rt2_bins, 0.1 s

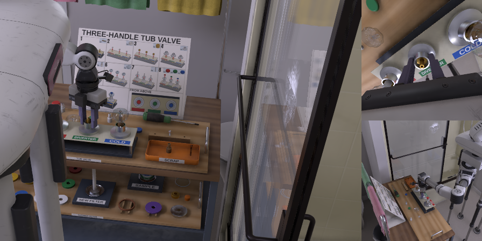R 585 -195 939, 0 1 -100, -53 -85 0, 31. Base. Camera -644 -339 1700, 85 -10 -52, -8 -99 7

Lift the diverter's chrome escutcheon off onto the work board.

0 128 128 137 128 128 128 192 128 128 128
